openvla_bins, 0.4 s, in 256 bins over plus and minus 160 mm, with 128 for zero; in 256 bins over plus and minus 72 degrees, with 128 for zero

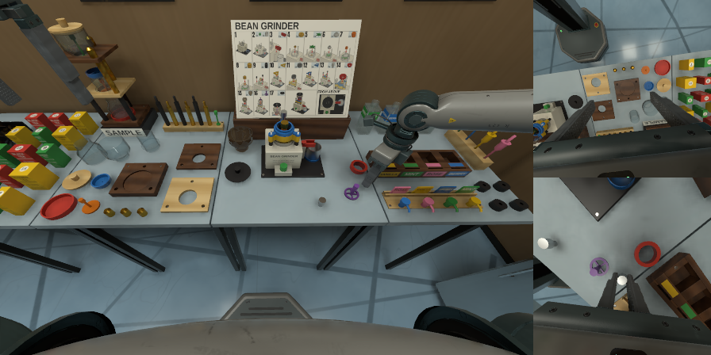R 336 10 635, 0 61 79, 76 -52 40, 21. L -412 -152 363, 0 62 79, -100 1 -1, 128. Base. Camera 545, 0 -61 -79

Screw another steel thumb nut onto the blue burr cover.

94 88 102 128 103 96 34 128 128 128 128 128 128 255 128 128 128
